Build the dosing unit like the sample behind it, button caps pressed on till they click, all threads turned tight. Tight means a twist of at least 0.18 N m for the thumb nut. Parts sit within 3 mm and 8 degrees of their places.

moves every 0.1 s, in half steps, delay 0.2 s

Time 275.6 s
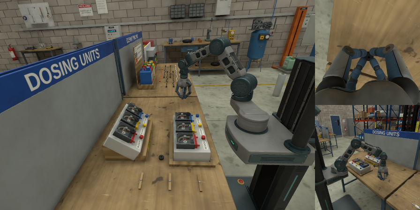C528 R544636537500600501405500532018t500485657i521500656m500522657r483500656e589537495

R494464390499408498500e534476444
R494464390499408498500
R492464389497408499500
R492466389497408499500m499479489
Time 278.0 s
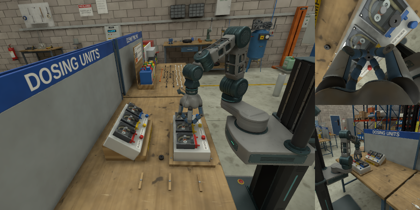C528 R537620426500600500597500477018t500485657i521500656m500522657r483500656e594523457

Rt499510495i489501495m497484492r509501495
Rt499510495i489501495m497484492r509501495
R498502501t499510495i489501495m497484492r509501495
R496506502t499510495i489501495m497484492r509501496
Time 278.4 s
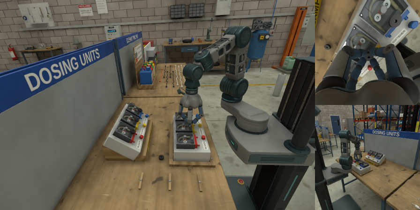C528 R537620426499600499597500477019t500485656i521500656m500522657r483500656e594523457

R498510501t499510495i489501495m497484492r509501496
R500510500t499510495i489501495m497484492r509501496e499506494
R500510500t499510495i489501495m497484492r509501495
R502512499t499510495i489501495m497484492r509501495
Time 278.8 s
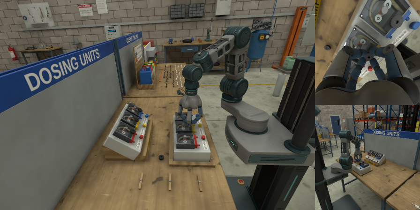C528 R537621426499600499597500477019t500485656i521500656m500522657r483500656e594523457

R500510500t499510495i489501495m497484492r509501495
Rt499510495i489501495m497484492r509501496
R500500500t499511495i488501495m497483492r510501496
Rt499512494i487501494m497482491r511501495
